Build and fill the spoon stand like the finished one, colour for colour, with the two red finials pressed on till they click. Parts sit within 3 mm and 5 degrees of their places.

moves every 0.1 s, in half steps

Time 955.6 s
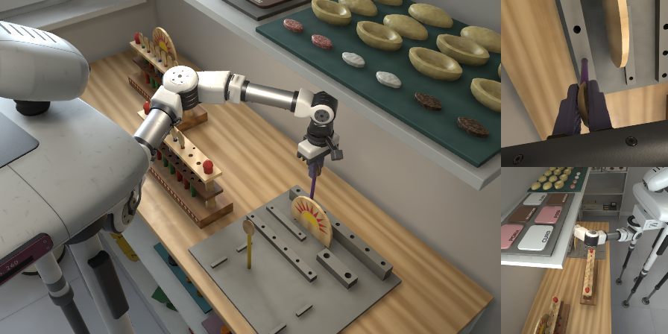C544 R546734485500600499421500439010e456672499

R500446500
R500442500
R500440500
R498440499
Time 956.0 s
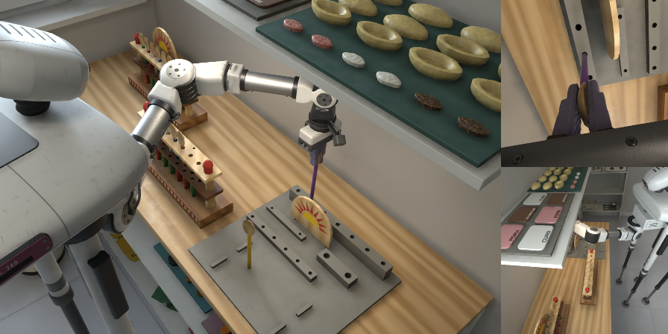C544 R546722485500600499421500439010e456666498

R496440498
R489440500
R463442494
R434446486
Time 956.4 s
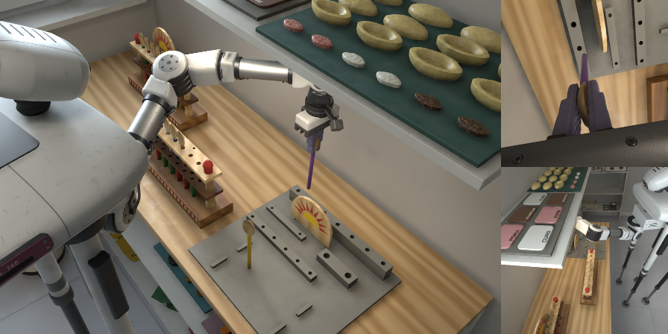C544 R541710484500600500421500439010e453660497

R406458480
R389472474e400480517
R381482473e391488515
R379486472e391490508
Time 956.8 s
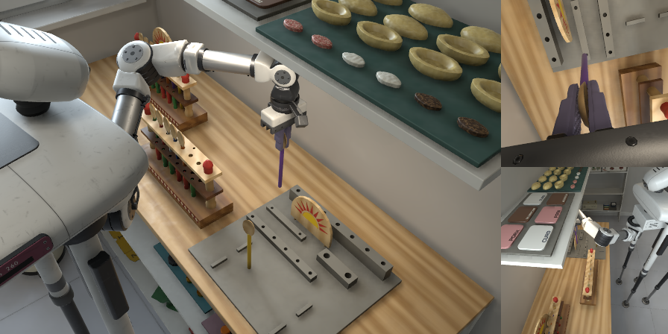C544 R518704479501600500421501439010e432655499

R377488471e387490502
R377486471e388494496
R378480474e387498489
R381470477e388502481
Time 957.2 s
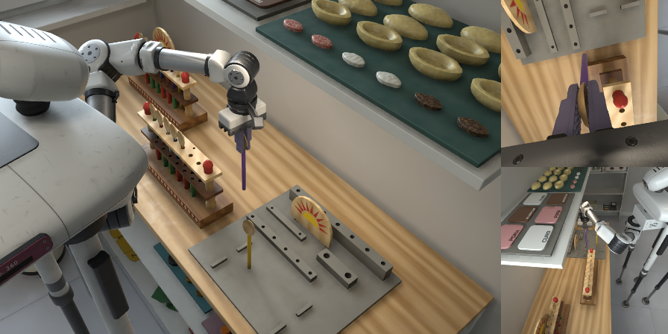C544 R493700473501600500421501439010e409653498

R386452486e393502474
R392438498e399506470
R393440518e401518471
R395456539e403534472
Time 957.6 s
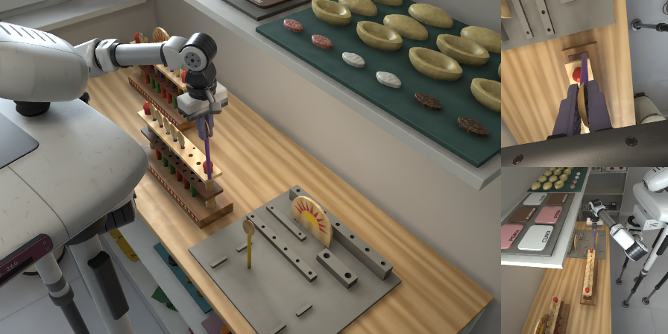C544 R470689474501600500421501439010e387655492

R414480571e413522463
R440500596e436514467
R465512603e461508478
R483518593e479498484
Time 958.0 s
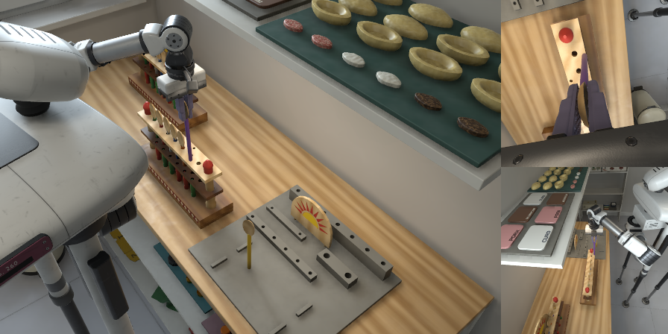C544 R458689492500600499421499439010e373659486

R490518572e489496491
R493516550e496502498
R498510525
hold
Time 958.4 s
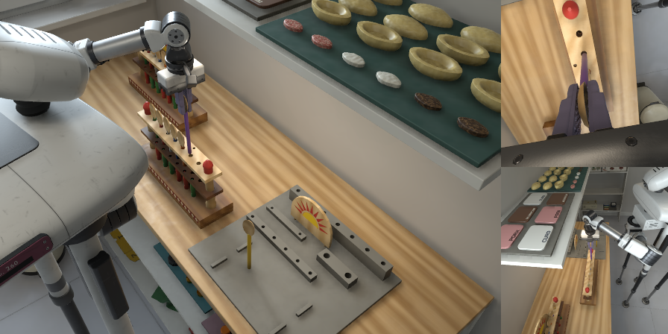C544 R457692501500600499421500439010e372659485

hold
R500500500
hold
R500504500500502500500
R501508498
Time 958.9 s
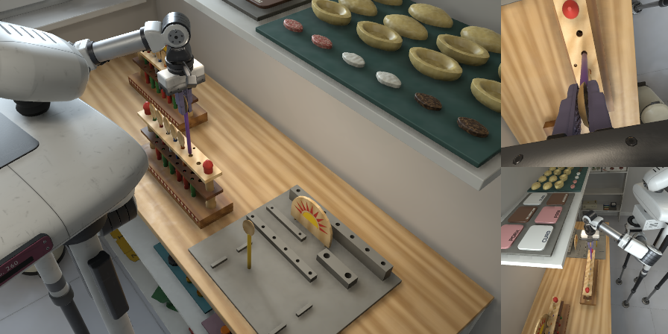C544 R457692501500600500420500440010e372659485

R501512498
R500516500
R500526500
R502536501501500498500
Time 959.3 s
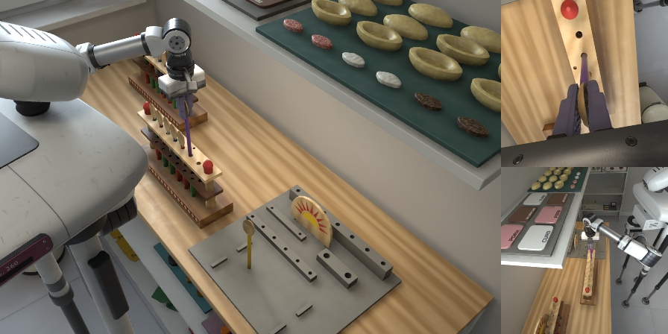C544 R457696500500600500420500440010e371661485

R500546500
R500552500
R501550498
R500546500
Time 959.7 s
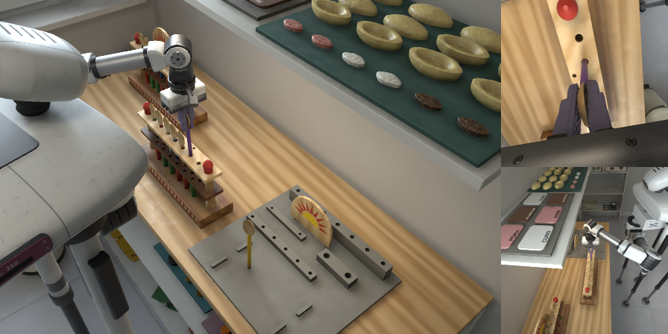C544 R457707500501600500420500440010e369666486

R500536500
R500528500
R500528500
R500534500e498522505
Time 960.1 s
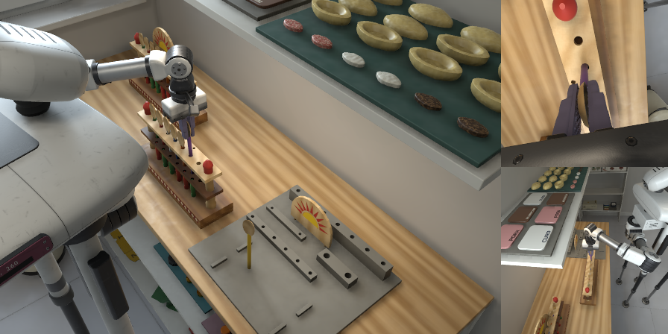C544 R457714501501600500420501440010e368669486

R500544500
R500552500
R500552500
R500546500
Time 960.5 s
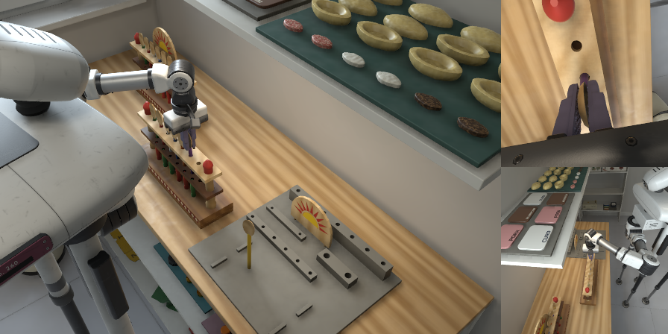C544 R457724500501600500420500440010e368674487

R500538500
R500528500
R500516500
hold
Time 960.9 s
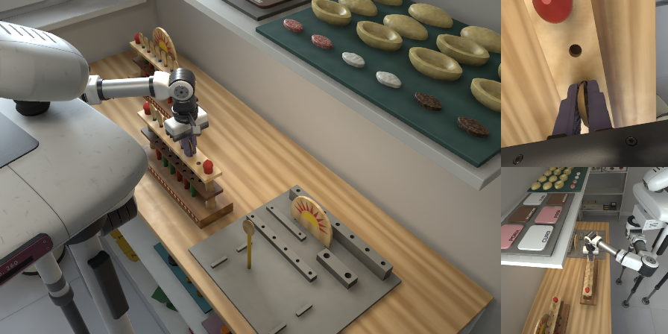C544 R457729500501600500420500440010e367677488

hold
R500502500500500500513
hold
hold
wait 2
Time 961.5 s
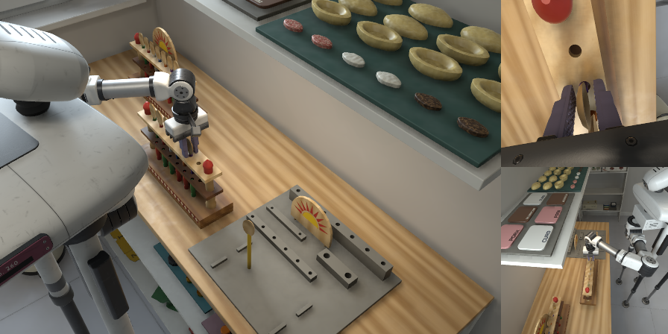C544 R457729500501600500420500440023e367677488

hold
R500488500
R500468500
R500446500
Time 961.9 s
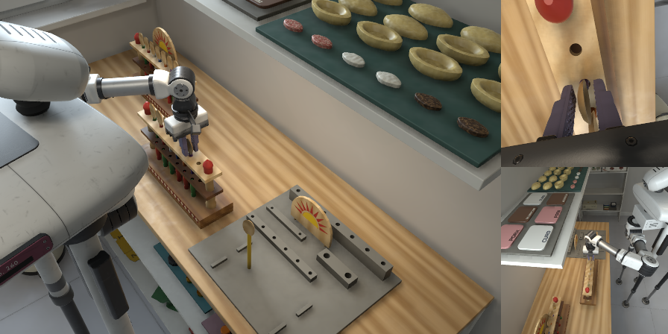C544 R457726500501600500420501440023e367675488

R500434500
R502432496500504500500e510472498
R507434490500510500500e513476501
R519446471500526500507e522482510
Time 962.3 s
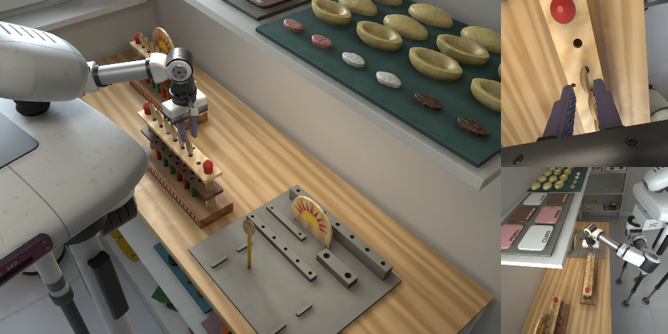C544 R458712500501600500418501442023e369669487

R536462444499546502500e536488523
R547480425499566502500
R551496420500580500500
R551506420500586500500e554484526
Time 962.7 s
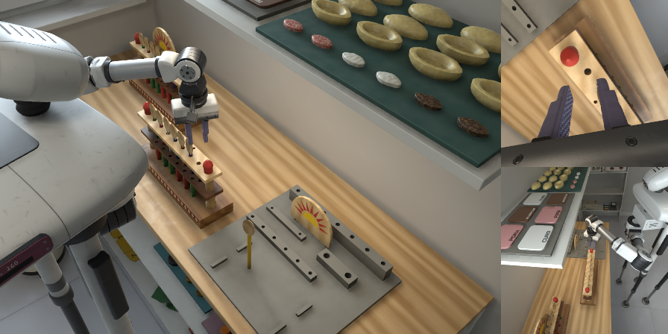C544 R467707486500600500401500483030e378668493

R547510425500588500500e557482523
R543510427500588500500e563502530
R544512430498588499500e575522538
R544512432500588500500e582524537
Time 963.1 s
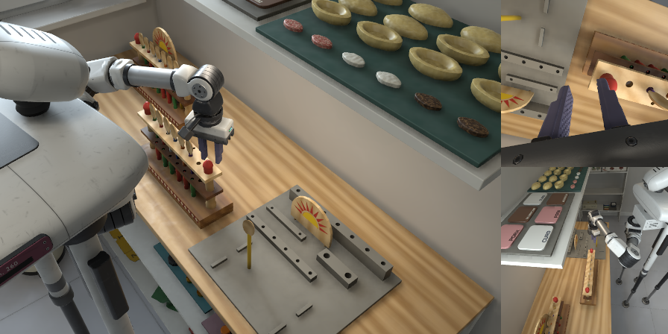C544 R476709471500600500411500545030e392667499

R543512434500588500500
R542512431500588500500e582496517
R544514430498588499500e581486510
R546516426500586500500
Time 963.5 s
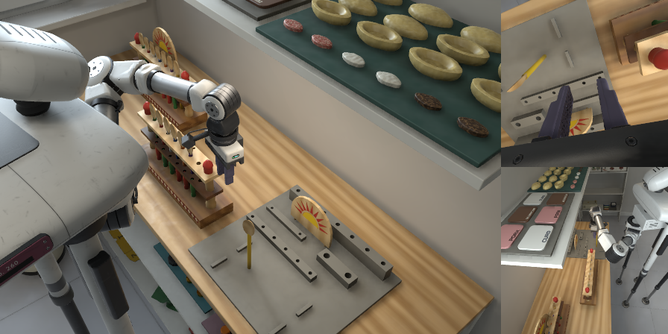C544 R486712456500600500456500590030e410668504

R548518423500586500500
R548520423500580500500
R546522426498570499500
R539524438498554499500
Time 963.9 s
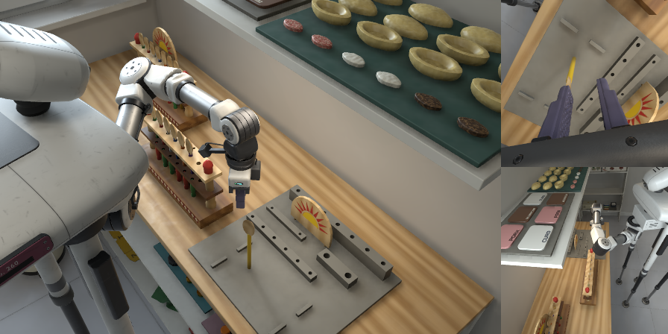C544 R496716440500600501512499599030e433670505

R528524453498536499500
R517516472500520500500
hold
R501502498
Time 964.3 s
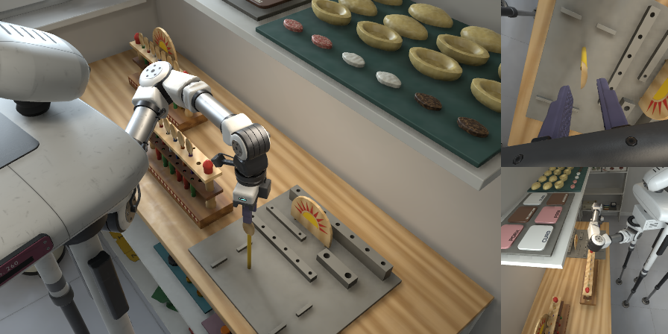C544 R500720434500600500530500595030e443671503

hold
hold
R500502500500510500500
R498502499498522499500
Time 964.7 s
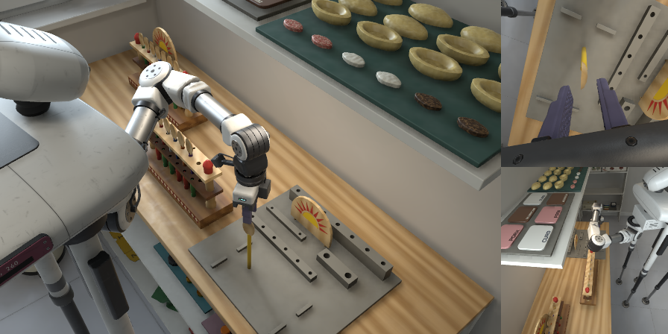C544 R500720434500600500532500595030e443672503

R498504499498530499500
R499504502500532500500
R500504500500528500500
R500506500500522500500
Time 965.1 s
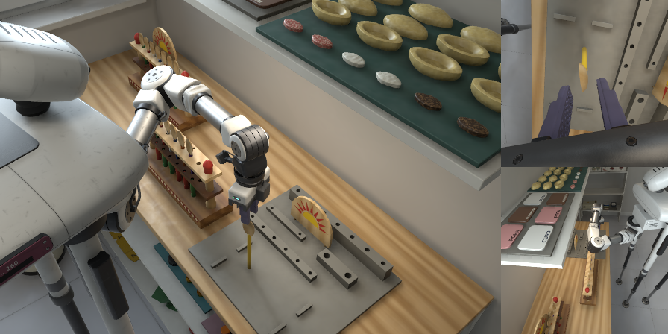C544 R500721434500600500552500586030e443675504

R500518500
R500532500500504500500
R500548500e499530506
R500560500e502538505
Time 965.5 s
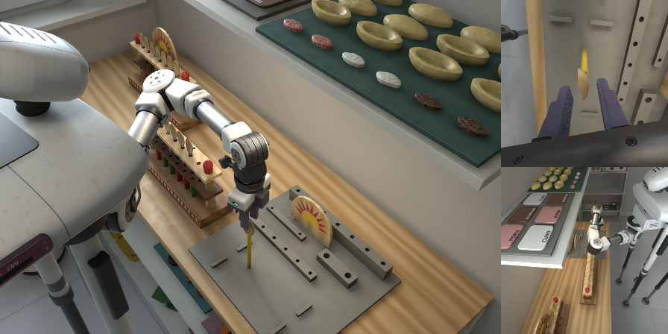C544 R500727434500600500556500583030e444679505

R500556500
R500542500
R500526500
R500516500
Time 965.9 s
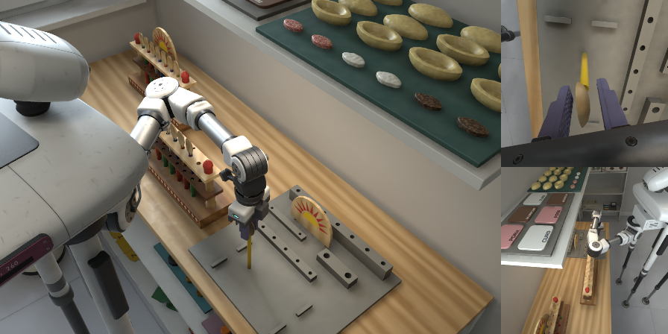C544 R500736434500600500556500583030e444684505

hold
hold
R500500500500500500471
hold
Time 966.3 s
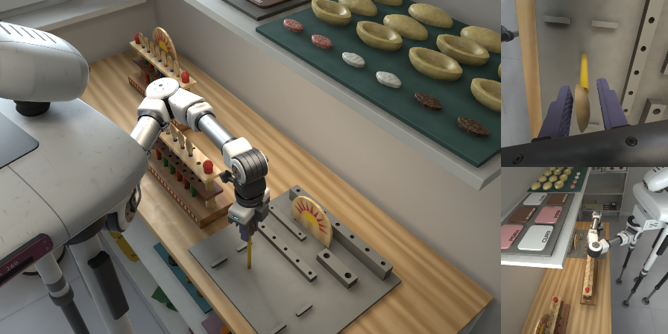C544 R500737434500600500556500583030e444685505

hold
hold
hold
hold
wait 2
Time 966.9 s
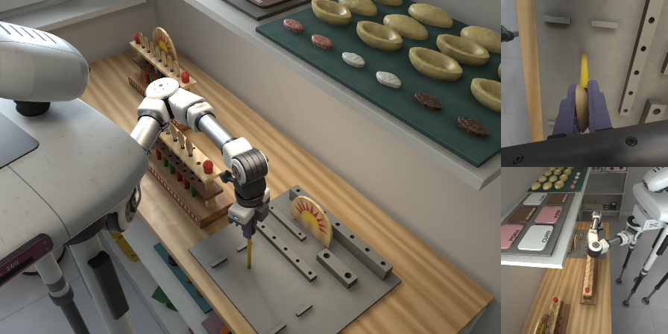C544 R500737434500600500556500583010e444685505

R500480500
R497458501
R485436513500502500500
R473426527500506500500
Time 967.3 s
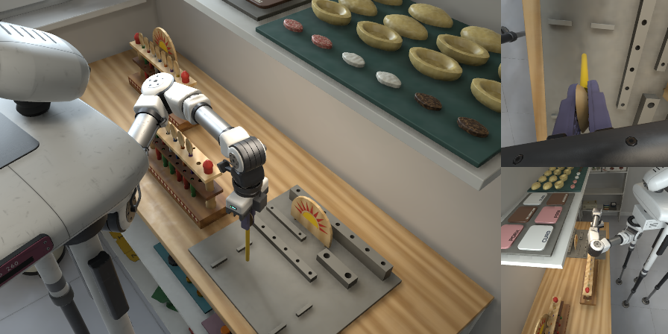C544 R498727435500600500557500582010e442681505

R455422548500510500500e415456508
R437422562500512500500e385450503
R430426569502512501500e364446496
R426430572502514501500e361454484
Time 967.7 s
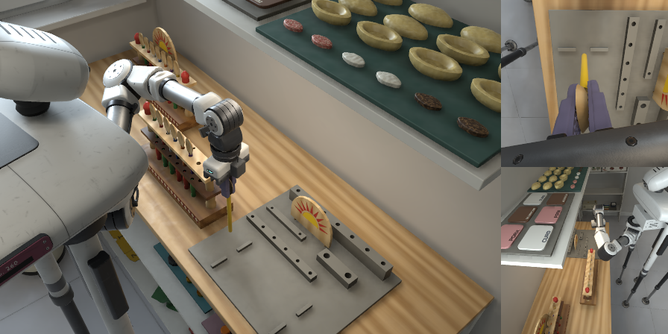C544 R485712448501600500564499577010e420672506

R428430573501516503500e362454471
R428430573499516502500e368466463
R429430576499516502500e376470453
R432434579499516502500e387470445
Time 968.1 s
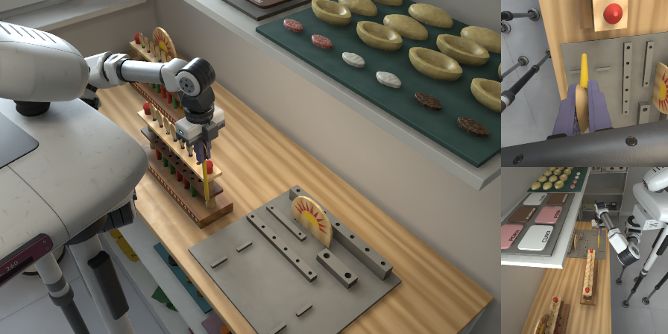C544 R470697463501600499573500569010e392664498

R444442591502514501500e404470444
R458454599502512501500e429476453
R479478600502510501500e468494479
R501502590502508501500e492498494
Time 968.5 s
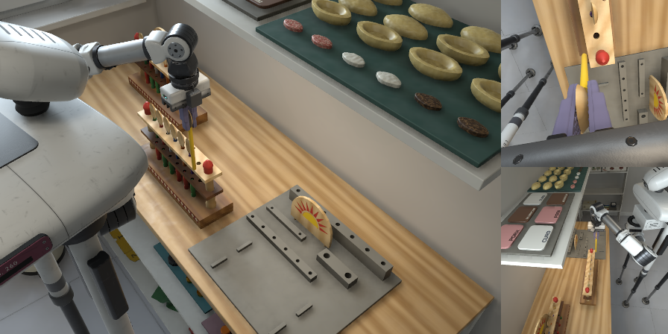C544 R462689483500600500578500562010e377660489

R512516571502506501500e501488494
R512516547e502490496
R507510523e504498502
R503504508500500500500e501502503
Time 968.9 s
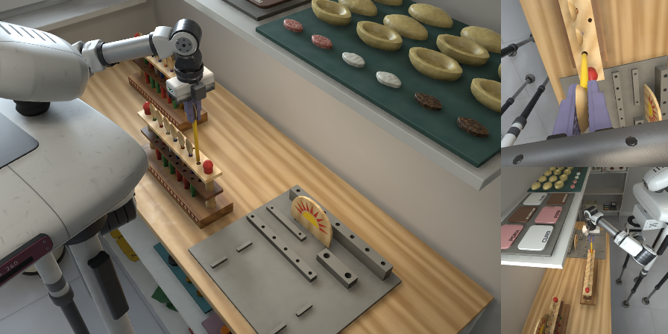C544 R464692492500600500579500561010e377659488

Re502500501
hold
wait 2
R502504501500502500500
R502510501
